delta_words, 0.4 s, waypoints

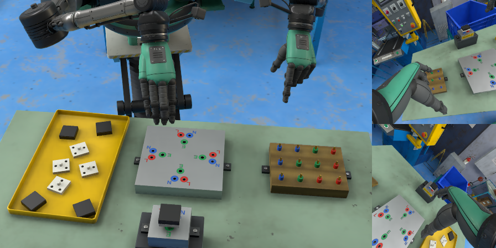R -44 725 861, 0 100 0, 15 0 -99, 96, tips 15 -12 123, 21 106 124, 4 106 125, -13 107 122, -28 104 102. L 238 776 994, -26 97 1, -13 -4 99, 72, tips 15 12 123, 16 -106 124, 7 -44 75, -10 -40 66, -21 -39 60. Base. Camera 997, 0 68 74, 100 0 0

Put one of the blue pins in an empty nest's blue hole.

R up 1 L left 16 down 54 near 80 cw 1 tipright 9 close 1t500500500i500500500m500500501r500500500l500500500 B500500500
